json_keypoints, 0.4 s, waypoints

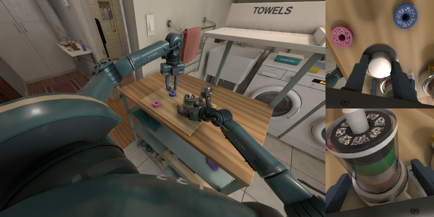R 512 252 30, 29 83 -48, 95 -32 1, 96. L 512 371 128, 0 0 -100, 85 -53 0, 35. Base. Camera 91 56 438, 55 49 -68, 67 -74 0
{"right": {"points": [477.4, 152.9, 87.8, 457.0, 270.9, 29.3, 566.7, 233.3, 30.2]}, "left": {"points": [512.2, 371.2, 248.2, 535.9, 356.6, 128.2, 489.0, 385.9, 128.1]}, "base": [0.0, 0.0, 0.000]}

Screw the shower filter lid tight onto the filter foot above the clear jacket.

{"right": {"points": [477.5, 152.6, 87.1, 480.7, 262.5, 28.8, 543.5, 241.0, 29.3]}, "left": {"points": [510.3, 308.4, 291.0, 534.2, 309.3, 171.2, 488.6, 307.7, 170.8]}}
